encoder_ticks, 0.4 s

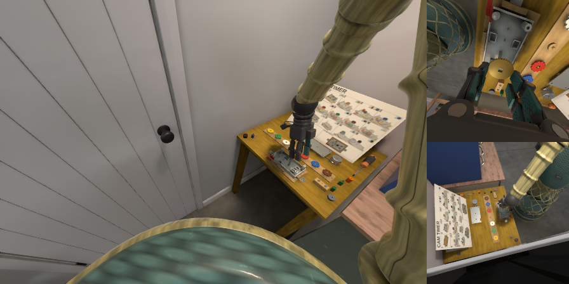R joints 145 -7 -7 115 -7 -46 -39, 606 -298 914, -26 -24 -93, 66 -75 1, 46. Torso joints 564. Camera 129 14 1414, 69 12 -72, 17 -98 0
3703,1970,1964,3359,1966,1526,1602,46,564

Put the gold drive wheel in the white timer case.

3697,1966,1964,3365,1974,1534,1600,40,564
